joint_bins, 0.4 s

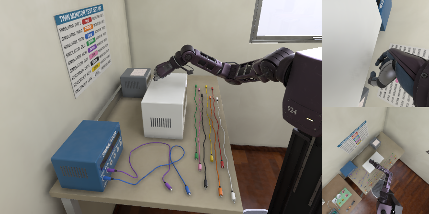R joints -25 57 54 106 49 -69 -48, 360 -605 237, 14 -72 -68, 96 27 -10, 11, tips 15 23 91, 14 56 92, 5 36 62, -8 34 55, -18 33 50. Torso joints 709. Base. Camera 714 382 666, -30 -82 -49, -93 36 -4

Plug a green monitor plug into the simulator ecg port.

128 128 128 131 127 126 130 32 128 128 128 128 128 128 128 128 128 128 128 128 128 128 128 128 104 72 88
